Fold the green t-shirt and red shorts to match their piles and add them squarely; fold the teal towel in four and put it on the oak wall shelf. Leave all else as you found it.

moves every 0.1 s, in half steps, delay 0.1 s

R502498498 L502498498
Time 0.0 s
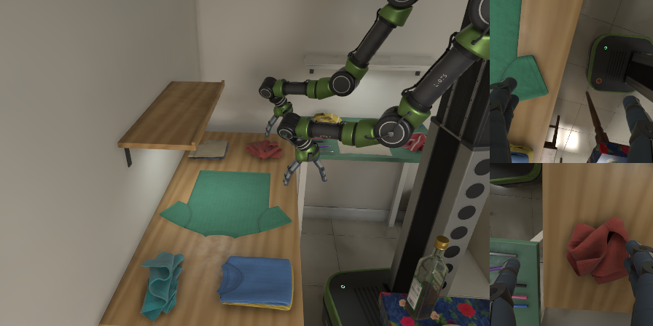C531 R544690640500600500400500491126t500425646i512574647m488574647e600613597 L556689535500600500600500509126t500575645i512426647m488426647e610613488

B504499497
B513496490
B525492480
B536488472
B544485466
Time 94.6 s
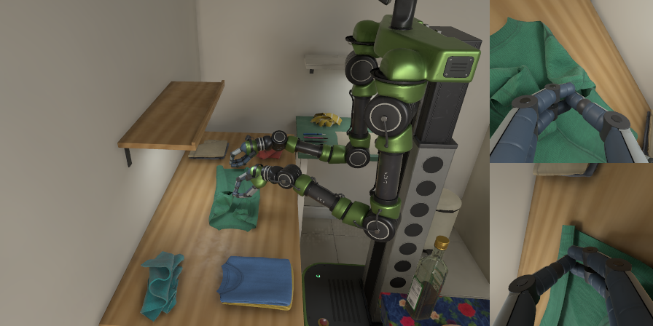C531 R485711605427568507565567536000t500496644i512504646m488505646e621691588 L491706538427568507456446572000t500502645i512496646m488494647e610691475

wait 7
Rm500499500
hold
hold
hold
R502502502494502496500
R502504506489502491500t500496501i500504501m500504501
R497508510479502486500t500487501i500512501m500511501
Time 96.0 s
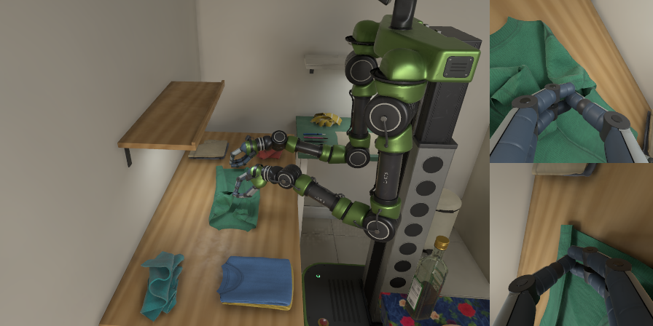C531 R485712606429570505567566533000t500495644i512506646m488506646e620691588 L491706538427568507456446572000t500502645i512496646m488494647e610691475

R495510512473504484500t500482502i500515501m500515501
R493512512469504482500t500485501i500513500
R493512510469504482500t500492500m500508500
R489512507473502484500
R488514503481502487500
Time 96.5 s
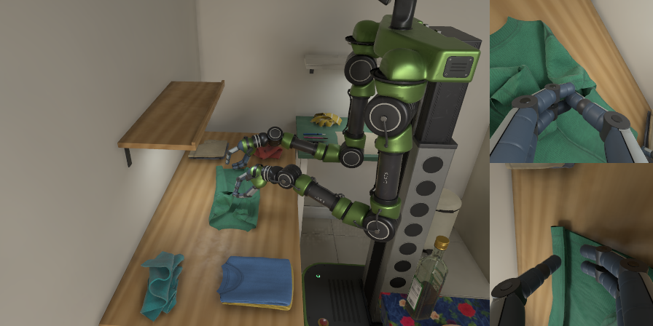C531 R483714607437577492575563519024t500478645i512520647m488520647e614691590 L491706539427568507456446572000t500502645i512496646m488494647e610691475

R484512501489502491500t500501500
R480512497
R478508494498500500500i500499500
R476504494
R476502496
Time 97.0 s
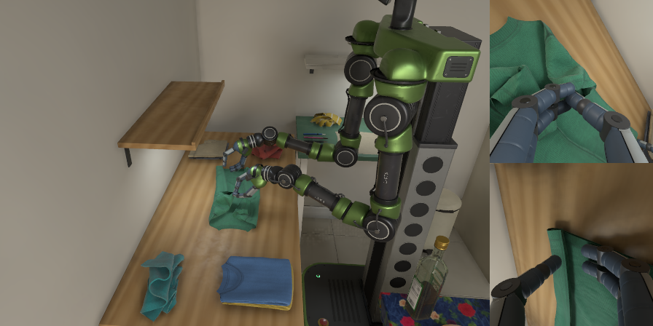C531 R479717607440579488577561516024t500479645i512520647m488520647e609692591 L491706539427568507456446572000t500502645i512496646m488494647e610691475

R476498496
R476500494
R476498494
R474498494
R476498494
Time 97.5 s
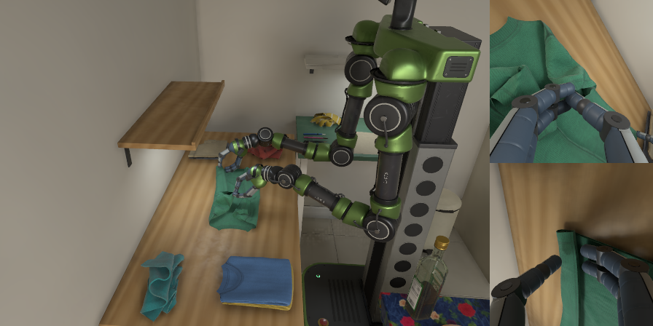C531 R474717606440579488577561516024t500479645i512520647m488520647e604691593 L491706539427568507456446572000t500502645i512496646m488494647e610691475

R480498495
R484498497
R492498497
hold
hold
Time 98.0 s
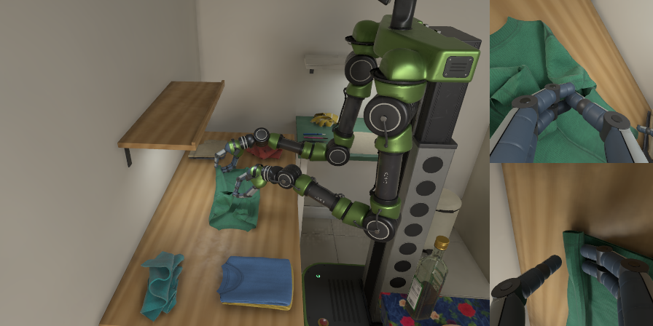C531 R471717606440579488577561516024t500479645i512520647m488520647e601691593 L491706539427568507456446572000t500502645i512496646m488494647e610691474

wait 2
R502500500t500502500i500497500m500497500
R504502500t500504500i500495500m500495500
R506502500t500504500i500495500m500495500
R508502501t500504500i500495500m500495500
R508502501t500504500i500495500m500495500
R508504501t500504500i500495500m500495500
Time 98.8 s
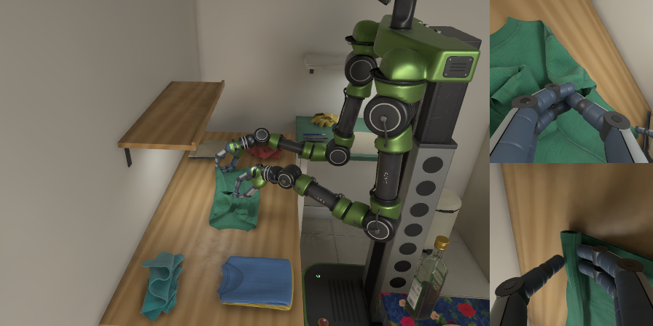C531 R471718606440579488577562516014t500484645i512514647m488515647e602691593 L491706539427568507456446572000t500502645i512496646m488494647e610691474

R508504501t500504500i500495500m500495500
R508504501t500504500i500495500m500495500
R508502501t500504500i500495500m500495500
R508502501t500504500i500494500m500494500
Rt500504501i500494500m500494500
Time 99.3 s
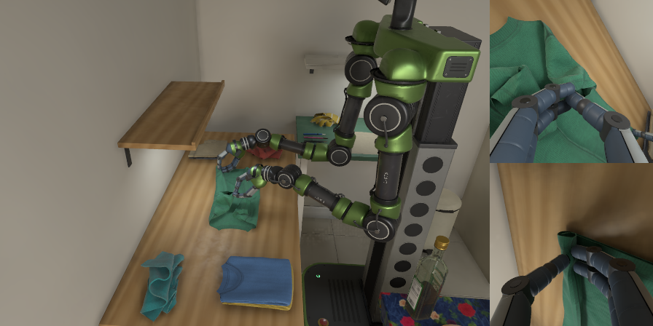C531 R473719606440579488577561516001t500490645i512507647m488508647e603691593 L491706539427568507456446572000t500502645i512496646m488494647e610691475

Rt500504500i500494499m500494499
Rt500505500m500494499
Rt500507499i500496499
Rt500507497i500494498m500494498
Rt500516491i500486493m500486493
Rt500524485i500479489m500479489
Rt500526484i500478488m500478488
Rt500525485
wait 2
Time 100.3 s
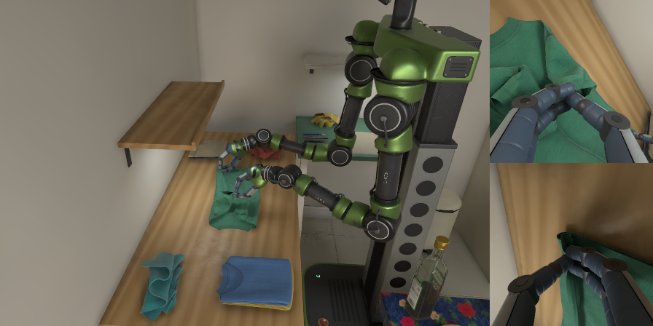C531 R473719606440579488577562516000t500494645i512502647m488503647e603691593 L491706539427568507456446572000t500502645i512496646m488494647e610691475

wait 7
R506496500 L504502498
R510492499 L506504498
R516488499 L508508499
R520486497 L510510499
R522486498 L512512499
R524488498 L512512499
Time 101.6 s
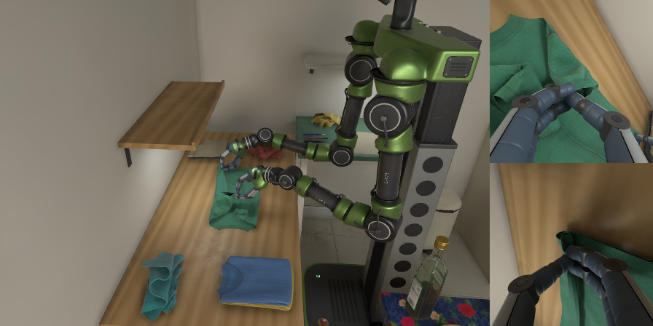C531 R476717606440579488577562515000t500494645i512502647m488503647e606691592 L492707538427568507456446572000t500502645i512496646m488494647e611691474

R524490498 L512512499
R524494498 L512510499
R524498498 L512510499
R524498498 L512510499
R526500496 L512512499
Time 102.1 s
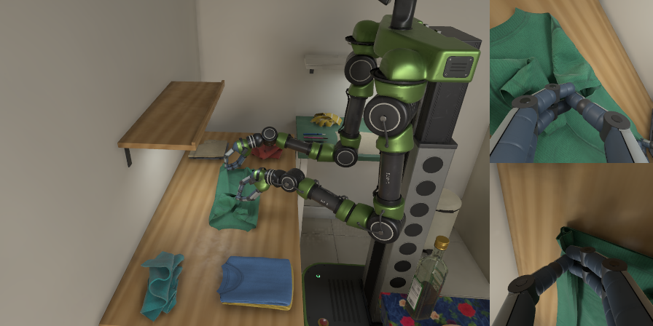C531 R480716606440579488577562516000t500494645i512502647m488503647e610692591 L494710538427568507456446572000t500502645i512496646m488494647e613690472

R526500496 L512512497
R526502496 L510512499
R526502498 L510510499
R522504498 L508508499
R518502499 L506506498
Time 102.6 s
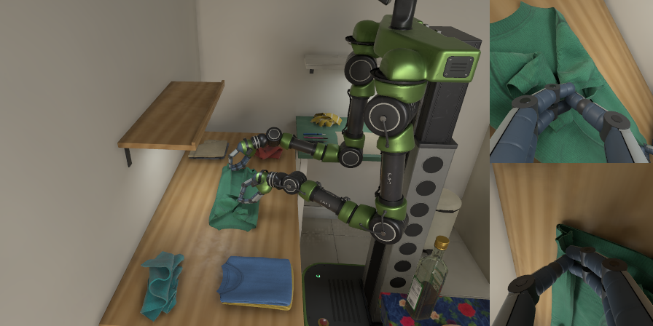C531 R485717605440579489577561516000t500494645i512502647m488503647e615691589 L496712538427568507456446572000t500502645i512496646m488494647e614690471

R510500499
hold
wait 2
R504500498 L504500498
L508502497
R506502498 L510504495
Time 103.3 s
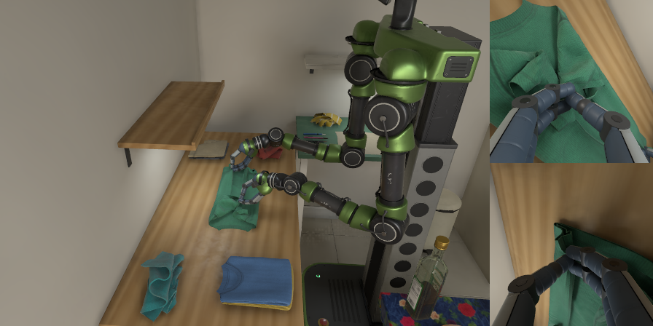C531 R487717605440579488577561516000t500494645i512502647m488503647e616691589 L497713538427568507456446572000t500502645i512496646m488494647e615690471

R506502498 L513504493
R506504500 L513504493
R506504500 L515504493
L512504495
L510502495
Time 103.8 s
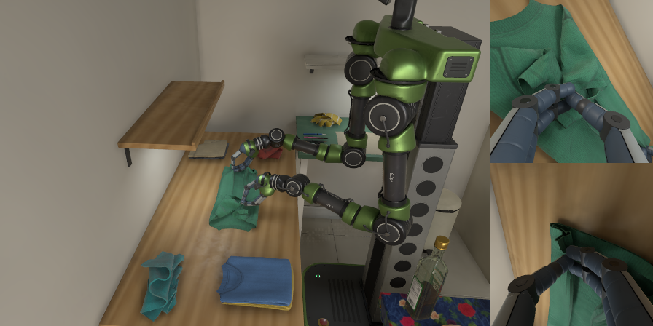C531 R488718605440579488577561516000t500494645i512502647m488503647e617691589 L499714536427568507456446572000t500502645i512496646m488494647e617689469

R504500498
hold
hold
R502498500
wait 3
R502496500t500521488i500483491m500483491 Lt500481488i500515492m500516492
Rt500507495i500496496m500495496 Lt500495495i500504496m500505496
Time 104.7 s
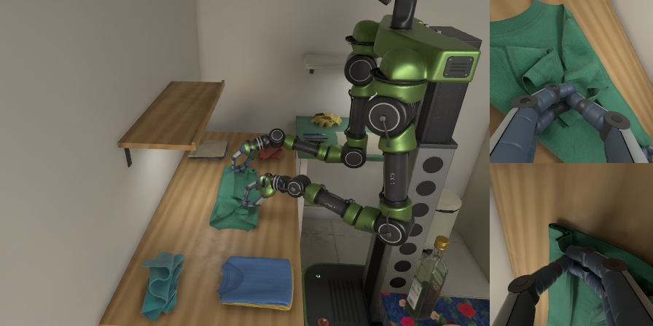C531 R488718605440579488577561516000t500494645i512502647m488503647e618691589 L499714536427568507456446572000t500502645i512496646m488494647e617689468

R502494500t500493499i500510499m500508499 Lt500511500i500492500m500493500
R502494498t500489500i500512499m500512499 L502496500t500515501i500488500m500490500
Rt500488501i500514500m500514500 Lt500516502i500487502m500489501
R502494498t500493501i500509501m500509500 Lt500509501i500493501m500493501
Ri500504501m500503501 L502496500t500503500m500497500
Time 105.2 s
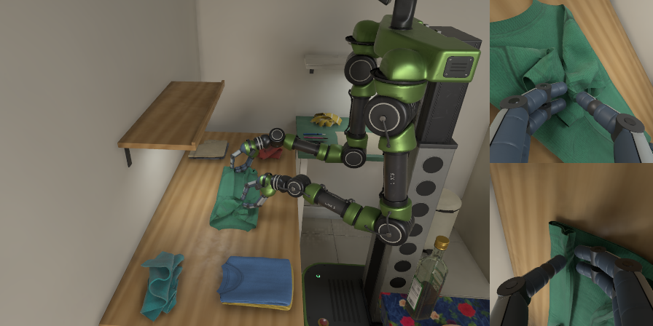C531 R488717605440579488577561516016t500483645i512516646m488516646e618691589 L499714536427568507456446572017t500518646i512484647m488484647e617689468

R502494500 Lt500499500
Lt500499500
Ri500499500
L502498498
hold
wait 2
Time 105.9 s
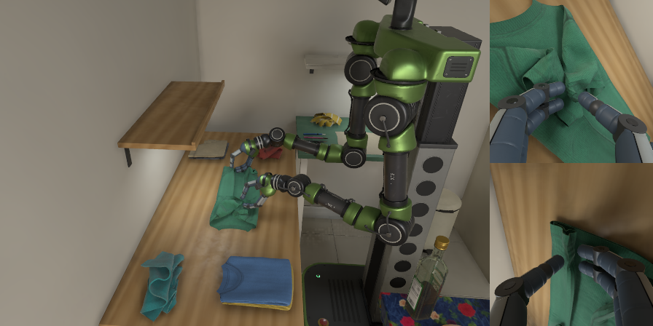C531 R488717605440579488577561516016t500482645i512516647m488516647e617691589 L500714536427568507456446572017t500517646i512484647m488484646e617689468

R510486501500500498500t500492500i500509500m500509499 L512486497500500498500t500508500i500492500m500492500
R522474504500500496500t500490500i500510500m500510499 L522472496500500494500t500510500i500490500m500490500
R536460505502498494500t500492500m500509500 L533458490499500490500
R544452507505494492500 L535452486497502486500
R548448507511488489500 L530452480495506482500
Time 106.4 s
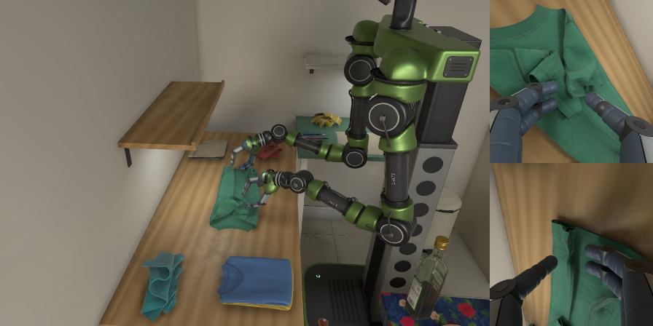C531 R492712605442581489579559517035t500473645i512525647m488525647e619691588 L504709535431572507454448572035t500527646i512475647m488474646e619689467

R549450510517482487500 L522452477491512479500
R551452510521478485500 L516454471490516477500
R551452510523476486500 L514456469488518477500
R551454510523476484500 L513458461488518475500
R551456510523476484500 L509460457488516475500
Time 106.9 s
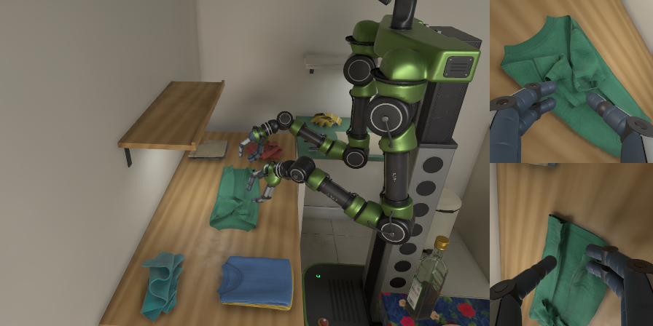C531 R504701608453588493580546538036t500473645i512526647m488526647e619691587 L508699528445583508455463581036t500527646i512474647m488474646e618689471

R551458510523474484500 L506462448488516475500
R551460510523474486500 L504466444486516477500
R551462510523474486500 L501470436486516477500
R551466510521476485500 L499474434488516477500
R543474509519480487500 L498480440489514479500
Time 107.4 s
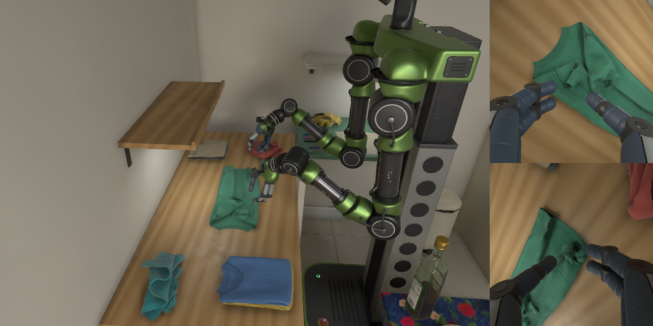C531 R513694610462592500576532557036t500473645i512526647m488526647e616691588 L508693517459591505459476588037t500527646i512474647m488474646e609691478

R534482506515486489500 L499486454491510483500
R522490504509490493500 L500492472495506490500
L501496486
hold
R502498500500500500500
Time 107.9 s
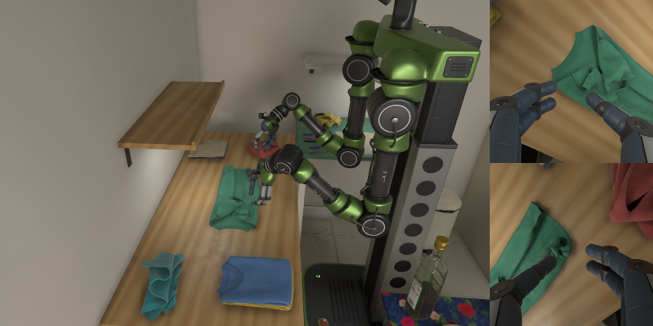C531 R518692611466594503573524564036t500473645i512526647m488526647e614691589 L508692511466594504462482591037t500527646i512474647m488474646e603691480

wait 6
L500500500
hold
Re506490496 Le506490498
Re510482495 L502500500e512482499
R502500498e517474493 Le518474497
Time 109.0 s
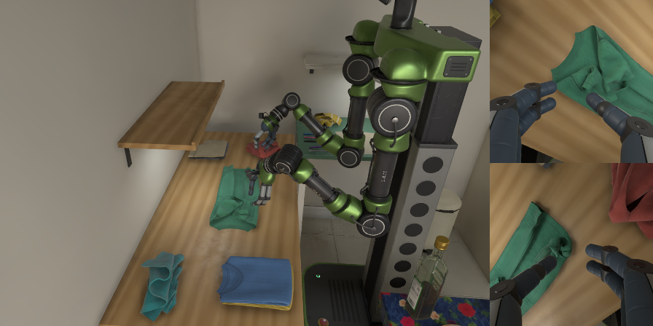C531 R518692611466594503573524564036t500473645i512526647m488526647e615690589 L507692511466594504461482591037t500527646i512474647m488474646e604690480

Re519470491 Le520470495
Re521464491 Le522464496
Re521458489 Le524458496
Re523454490 Le526454496
Re523450490 Le526450496
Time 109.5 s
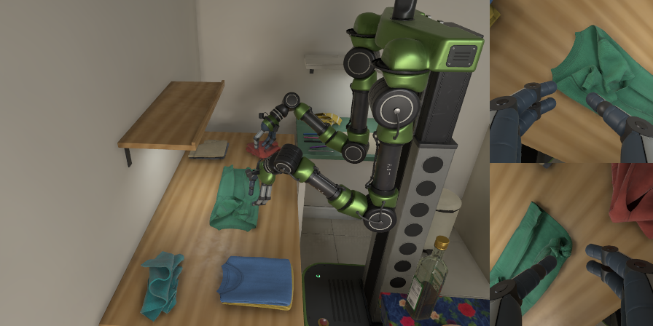C531 R518692611466594503573524564036t500473645i512526647m488526647e619683587 L508692511466594504461482591037t500527646i512474647m488474646e608683479

R502500500e523446490 Le526446496
Re523444490 Le526444496
Re521442489 Le524442496
Re521442491 Le522442496
Re519442491 Le520442495
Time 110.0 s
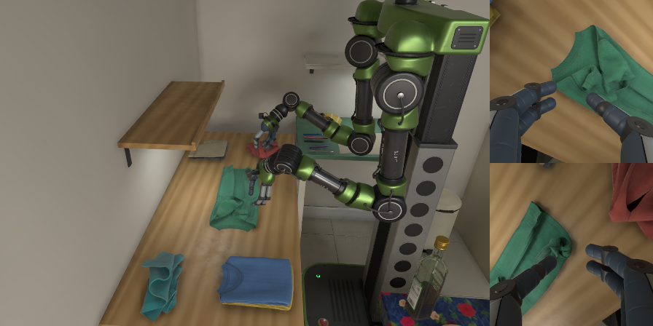C531 R518692611466594503573524564036t500473645i512526647m488526647e623671585 L508692511466594504461483591037t500527646i512474647m488474646e613672478

Re517442493 L502500500e518442497
Re515442493 Le516442497
Re512442495 Le514442497
Re510442495 Le512442497
Re510442495 Le512442499
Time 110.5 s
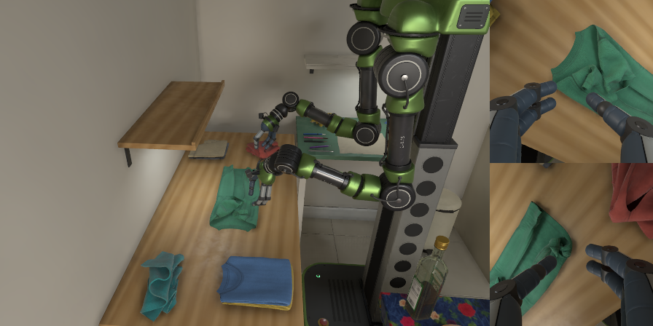C531 R518692611466594503573524564036t500473645i512526647m488526647e626660583 L508692511466594504461482591037t500527646i512474647m488474646e616660478

Re508446497 L502498498e510446499
Re506452496 Le508452499
Re504460498 Le506460498
Re504468498 Le504468498
R502496500e502474500 L502498500e502474500
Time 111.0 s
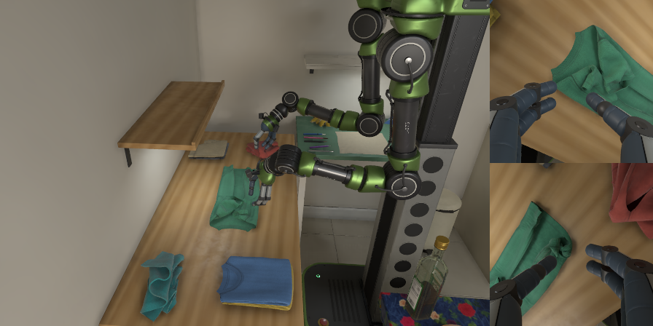C531 R518692611466594503573524564036t500473645i512526647m488526647e627650583 L508692511466594504461482591037t500527646i512474647m488474646e618650478

Re502482500 Le502482500
L502496500
hold
hold
R495500488500502498500t500498500i500502500m500502500
R490502477500504496500t500490500i500510500m500510500
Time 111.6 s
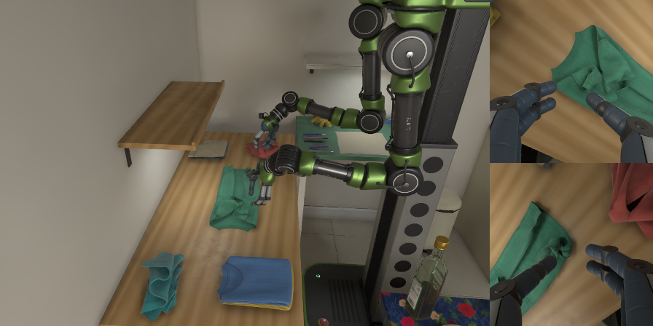C531 R518692611466594503573524564036t500473645i512526647m488526647e627648583 L508692511466594504461482591037t500527646i512474647m488474646e618648477

R481506463498506494500t500482500i500518500m500518500
R477508454497506492500t500476500i500525500m500524500
R474510448497508490500t500473500i500527500m500527500
R472512448497508490500t500473500i500524500m500524500
R472514448497508490500t500482500i500520499m500521499
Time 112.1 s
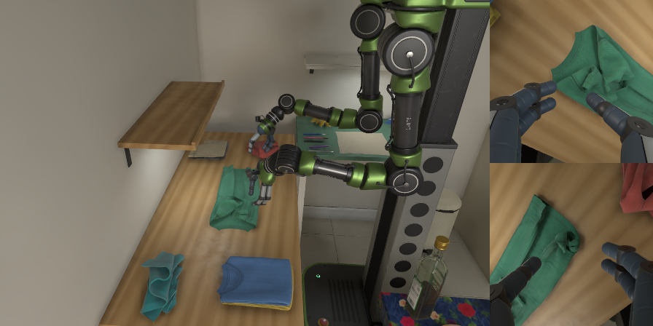C531 R513694603472596503577521560092t500444646i512554647m488554648e625648587 L508692511466594504461482591037t500527646i512474647m488474646e618648477

R472514448497508490500t500488499
R474516448497508490500
R474516448497508490500
R474518448497508490500t500499500
R474518450497508490500i500501500
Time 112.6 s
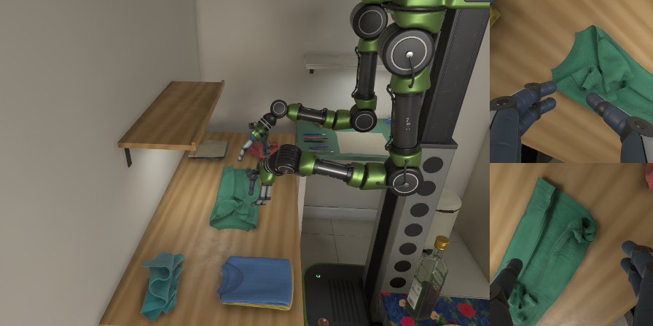C531 R507698591480598503582515555124t500428645i512570646m488570647e618649590 L508692511466594504461482591037t500527646i512474647m488474646e618648477

R474520450497508490500
R476520450497508490500
R474520450497508490500
R475520452497508490500
R473522452497508490500
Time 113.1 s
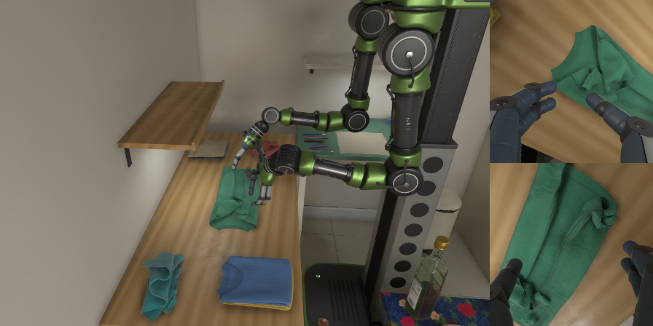C531 R501702581488599502586510549125t500428645i512571646m488570647e609649591 L508692511466594504461482591037t500527646i512474647m488474646e618648477

R474522450499508490500
R472524446499508490500
R470524444499508490500
R472528450499508490500
R477532458499508490500
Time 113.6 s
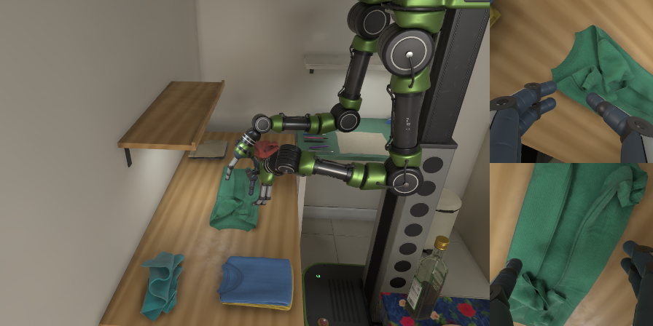C531 R495708570496600501590503544125t500428645i512571646m488570647e599649589 L508692511466594504461482591037t500527646i512474647m488474646e618648477

R486538473499506492500
R493544485
R498542496498502498500
R500534500
R502522500
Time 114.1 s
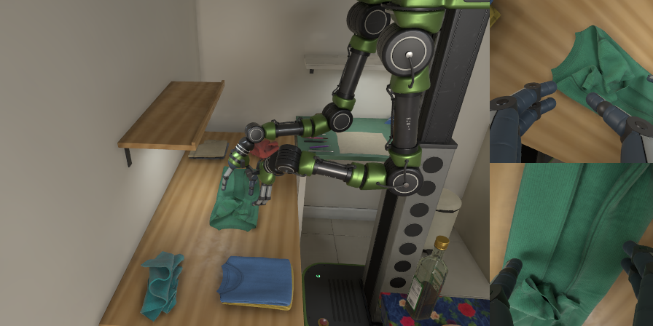C531 R493716567500600500591500541125t500428645i512571646m488570647e593648588 L508692511466594504461482591037t500527646i512474647m488474646e618648477

hold
hold
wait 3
R502500500
hold
R502502500
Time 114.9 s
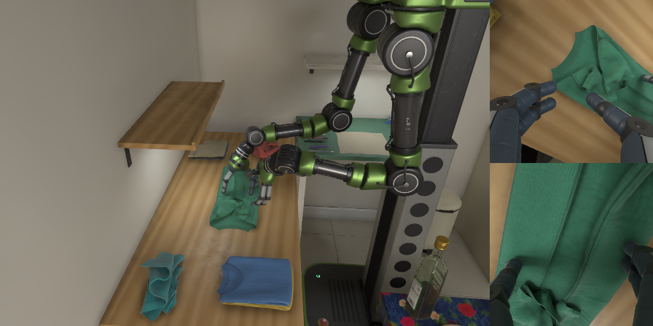C531 R493718567500600500591500541125t500428645i512571646m488570647e593648588 L508692511466594504461482591037t500527646i512474647m488474646e618648477

R502502500
R502504500
hold
R502502500
R502502500
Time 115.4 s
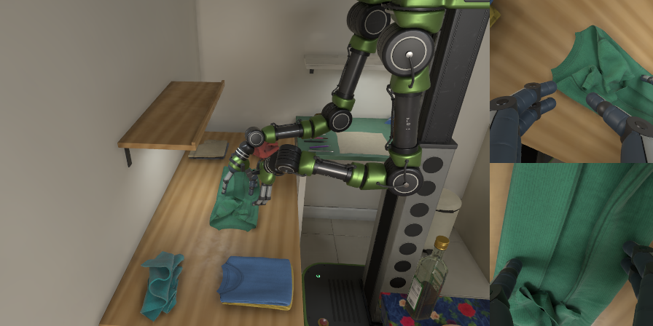C531 R493719567500600500591500541125t500428645i512571646m488570647e593648588 L508692511466594504461482591037t500527646i512474647m488474646e618648477

R502504500
hold
R502504500
hold
R502502500
